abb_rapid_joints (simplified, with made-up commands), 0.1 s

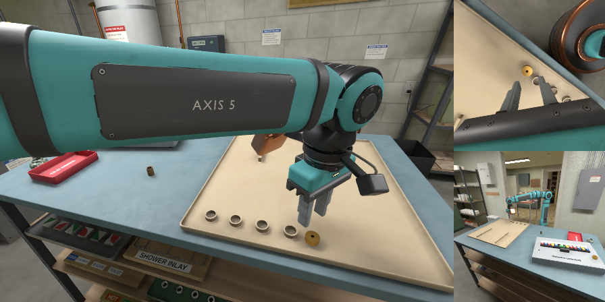R joints 26 -10 109 0 81 -97, 504 -213 962, 0 1 -100, -94 33 0, 37. Base. Camera 191 -280 1268, 66 57 -49, 63 -78 -6
MoveAbsJ [25.9,-9.9,109.5,0.4,80.6,-96.5], v10, fine, tool0;
g_MoveTo 36.6;
Set_base [0.0,0.0,0.0];

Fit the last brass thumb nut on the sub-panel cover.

MoveAbsJ [27.2,-9.2,109.1,-0.2,80.2,-98.8], v150, fine, tool0;
Set_base [0.1,0.1,0.0];
